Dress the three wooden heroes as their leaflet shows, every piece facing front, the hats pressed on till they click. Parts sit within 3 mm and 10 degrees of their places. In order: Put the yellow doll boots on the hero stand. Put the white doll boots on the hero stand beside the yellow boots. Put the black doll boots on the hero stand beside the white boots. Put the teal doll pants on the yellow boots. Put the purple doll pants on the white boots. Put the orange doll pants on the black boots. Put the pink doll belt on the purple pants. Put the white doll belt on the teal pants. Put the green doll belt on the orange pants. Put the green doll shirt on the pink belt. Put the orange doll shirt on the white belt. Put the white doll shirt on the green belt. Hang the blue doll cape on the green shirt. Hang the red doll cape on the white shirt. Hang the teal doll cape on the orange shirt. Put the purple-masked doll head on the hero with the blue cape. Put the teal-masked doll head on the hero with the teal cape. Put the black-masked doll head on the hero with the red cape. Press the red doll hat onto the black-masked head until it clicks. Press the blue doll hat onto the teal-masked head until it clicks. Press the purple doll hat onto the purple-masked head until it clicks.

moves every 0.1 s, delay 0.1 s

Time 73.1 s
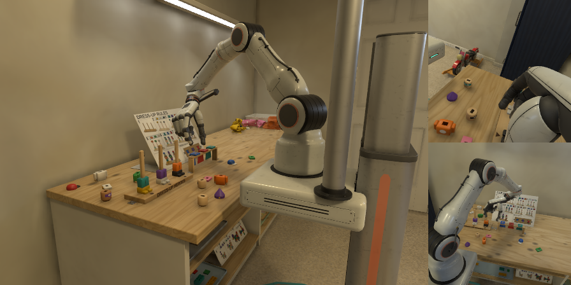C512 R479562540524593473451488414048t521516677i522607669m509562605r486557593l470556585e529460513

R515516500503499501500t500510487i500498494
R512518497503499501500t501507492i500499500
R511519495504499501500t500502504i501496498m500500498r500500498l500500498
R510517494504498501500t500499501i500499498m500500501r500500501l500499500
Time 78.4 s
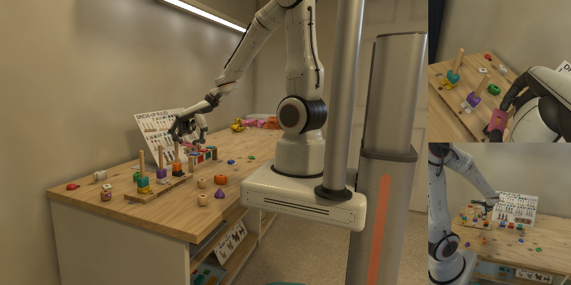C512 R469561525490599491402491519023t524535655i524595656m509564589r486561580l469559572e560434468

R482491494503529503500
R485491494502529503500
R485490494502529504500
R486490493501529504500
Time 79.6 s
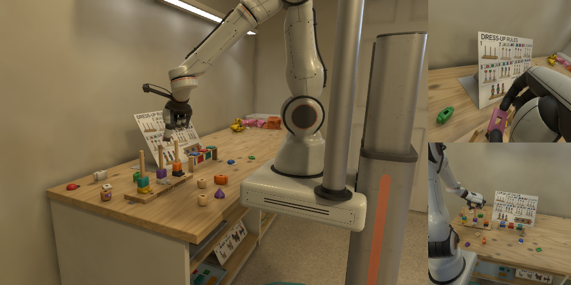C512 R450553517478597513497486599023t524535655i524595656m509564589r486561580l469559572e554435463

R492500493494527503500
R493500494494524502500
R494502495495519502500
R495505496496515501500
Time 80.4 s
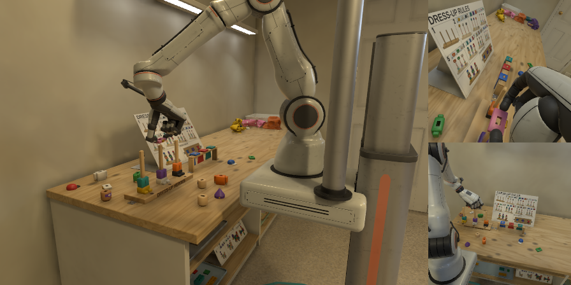C512 R446555512479597514553499585023t524535655i524595656m509564589r486561580l469559572e534440465

Rt501504499i500497500m500500501
R501500500t501503499i500498500m500499503r500500502l501499502
R501503500498500502500i500498499m500499504r500499503l501499503
R502507500497500503500m500499504r500499503l501499503
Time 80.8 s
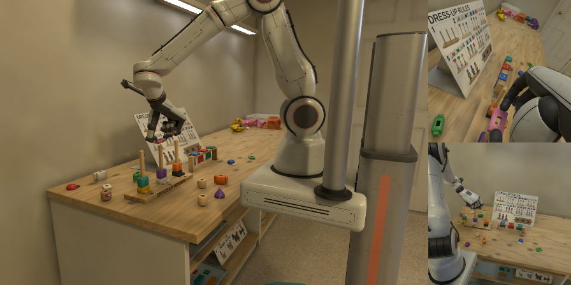C512 R446555512479597513553500585023t524535655i524595657m509564590r486561580l469559573e534440465

R502509501497500503500
R502510501t500504499i500497499
R501516500t500503499
R501523500i500498499
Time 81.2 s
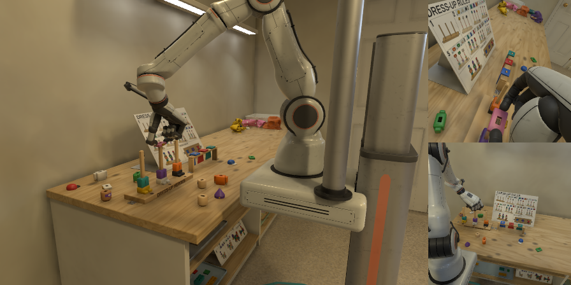C512 R446559512476597510553504585023t524535655i524595656m509563594r486560583l469558576e534440465

R501531500r500500501
R501535500i500497499
R501534500t500504499r500500499
R501528500i500496499m500500499l500500499
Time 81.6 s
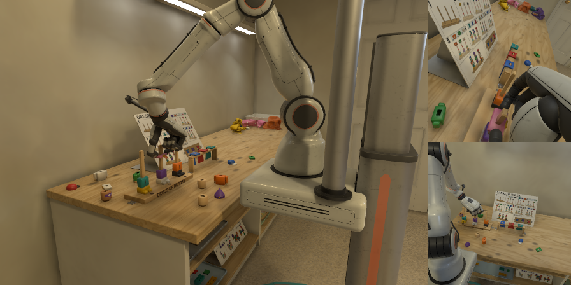C512 R446572512476597510553504585023t524535655i524595656m509563594r486560584l469558576e527443466

R501520500t500505499m500501497r500501497l500501498
R502514500i501494498m500501496r500501497l500501498
R502506500t501506498l500501498
R501501500500500500500t500504498i500496499r499501498
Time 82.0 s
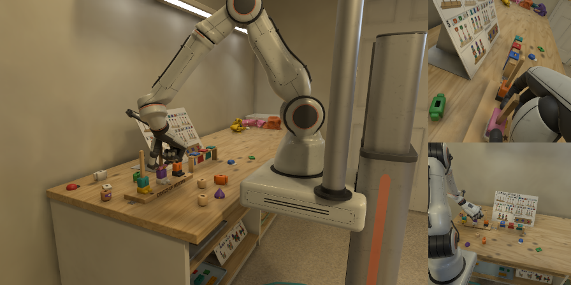C512 R446582512476597510553504585023t524535655i524595656m509564591r486560581l469559574e521446467

Rt500502499i500497499m500500501r499500500l501500500
Rm500499503r500499502l501499502
Ri500498500m500499502
R501499500t500501500i500499500m500500499r500500499l500500499
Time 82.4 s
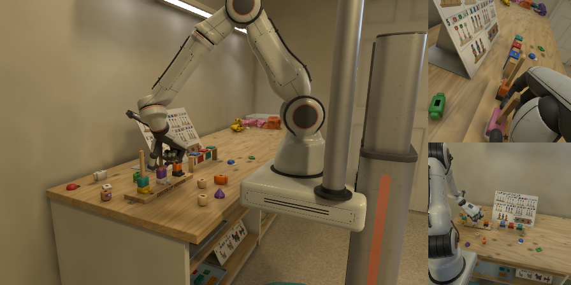C512 R446583512476597510553504585023t524535655i524595656m509564591r485560581l469559573e520446467

R501498500t500499500i500501500r500501498
R501497500i500501500
R501496500t500497500i500502500
R501493500t500497500i500503500
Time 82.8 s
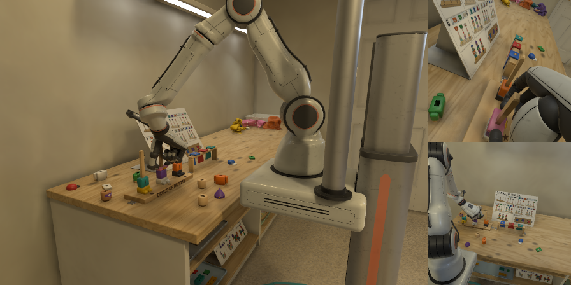C512 R446582512476597510553504585024t524535655i524597657m509564590r486561580l468559573e521446467

R501488500t499494505i499506503m500500502r500499502l500500502
R501481500t497497504i498506505m500499507r500500505l501497504
R502475500500499500500m500500508r500498505l501497507
R502466498501495499500t498500502m500500509r500496506l501499503
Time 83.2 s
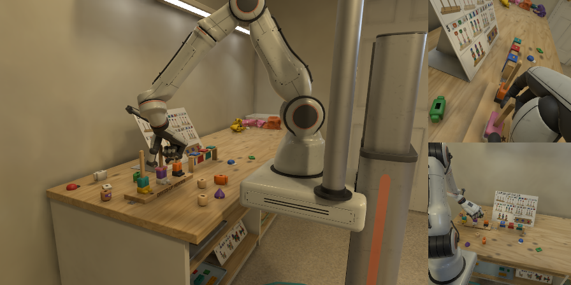C512 R446577511476597510553504585033t523529658i523603660m509563593r486560583l468558575e524444466

R500459498501489498500m500499507r500497506l501500502
R484466504501481498500t501499501m500499506r500498505l501500502
R467479511501475499500t501500500
R457495515500473499500r500500503l500500502
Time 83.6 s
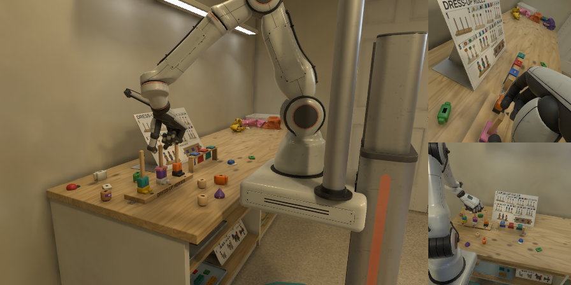C512 R443562511477597507538502593033t521529660i522604662m509562604r486556590l469556579e534440465

R455506515499472499500r500501502l500500502
R458514511498472499500r500501502l500500502
R460519507497472499500l500500503
R461525503498472499500l501500502
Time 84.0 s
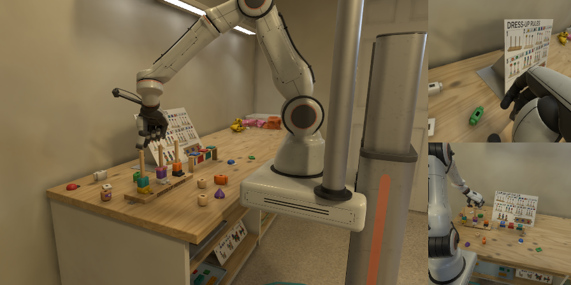C512 R425564516480598496497504600033t522529660i522604662m509562605r486557593l469556582e528443469

R461530500500473500500
R463535498503476503500l501499501
R466538497504481507500
R474536494502487507500
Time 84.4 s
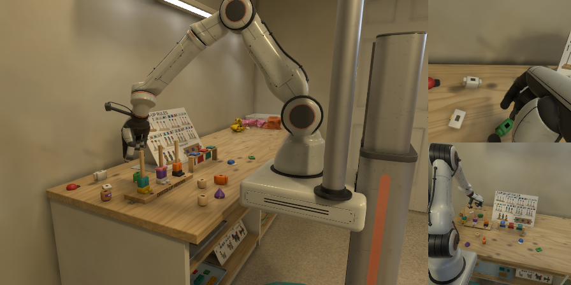C512 R408577516486598489458505591033t522529660i522604662m509562605r486557594l470556584e516450475

R482532491500492506500
R487527491499496505500
R491521493499498503500
R495511496
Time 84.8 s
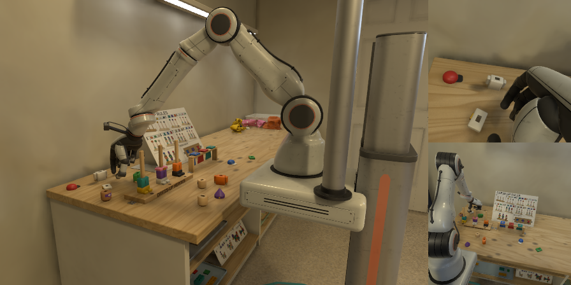C512 R399592513481597487446500584033t522529660i522604662m509562605r486557594l470555585e506458477

hold
hold
R501499500
R499500499
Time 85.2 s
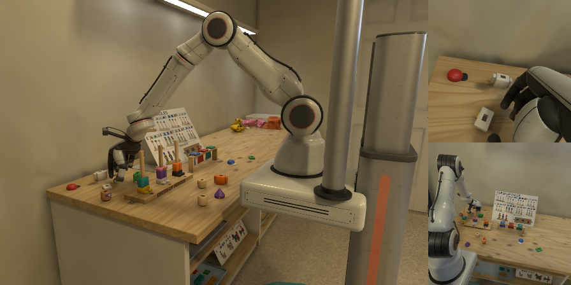C512 R397594512480597487445500583033t522529660i522604662m509562605r486557594l470555585e504460478

R490505496
R483510493t501502495i501497495
R484514493t500502500i500498500
R491515496t500504499i500496499m500500497r500501497l500501497
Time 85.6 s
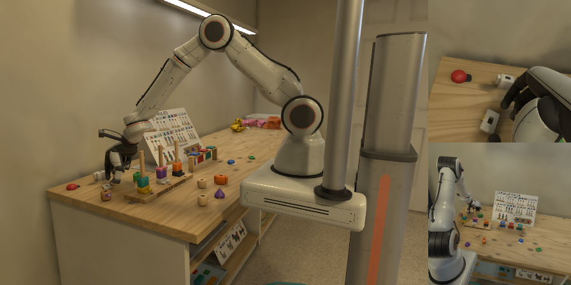C512 R393597510480597487445500583031t522530659i522603660m509562605r486557594l470555585e501463477

R498511499t500501500i500501500m500500501r499500500l500501500
R500506500t500501500i500498498m500500499r500500499l500500499
R501502500500500501500t501502500i501497498m500500496r500501496l500500497
R501502500t500505499i501494497r500500496l501501496
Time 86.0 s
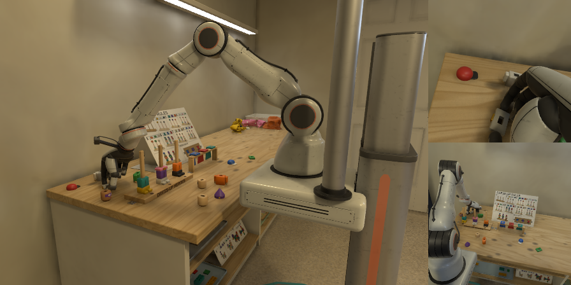C512 R390602509480597487445500583028t523532657i523601659m509562605r486557593l470556584e498467477

Rm500500495r500500496l501501496
Rt501506496i501495497m500500496r500500496l501501497
Rm500500496r500501496l501501497
Rm500500496r500501496l500501497
